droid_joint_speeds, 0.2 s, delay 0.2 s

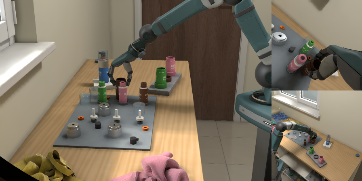R joints 40 22 102 19 0, 521 -370 881, 0 0 -100, 76 -65 0, 40, tips 15 18 124, 24 73 125, 6 73 125. Torso joints 473. Base. Camera 1145 991 1411, -42 -83 -35, -89 46 -1

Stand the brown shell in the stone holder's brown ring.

[0.04, -0.17, -0.09, 0.26, -0.03, 0.76, 0.002, 0.010, -0.001, -0.001, -0.014, 0.000, 0.000, -0.010, 0.000, 0.000, 0.000, 0.000, 0.00]
